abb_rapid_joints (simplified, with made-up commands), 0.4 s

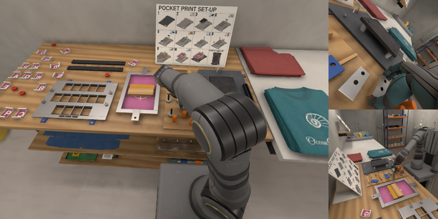R joints -57 15 -32 108 -26 77 125, 404 72 27, 0 0 -100, 0 -100 0, 47, tips 13 10 104, 17 69 105, 3 69 105. Torso joints 419. Base. Head 3 54. Camera 13 162 543, 58 3 -81, 5 -100 0
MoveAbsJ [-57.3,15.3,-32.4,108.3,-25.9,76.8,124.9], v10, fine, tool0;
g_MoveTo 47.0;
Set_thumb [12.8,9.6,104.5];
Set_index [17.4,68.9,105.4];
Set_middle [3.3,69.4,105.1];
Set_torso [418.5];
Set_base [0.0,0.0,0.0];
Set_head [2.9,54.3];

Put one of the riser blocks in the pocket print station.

MoveAbsJ [-57.7,4.7,-33.6,105.7,-30.9,87.3,120.2], v150, fine, tool0;
g_MoveTo 32.0;
Set_thumb [14.3,27.0,102.4];
Set_index [17.0,56.7,104.2];
Set_middle [3.5,63.4,104.0];
Set_base [0.1,0.0,0.0];
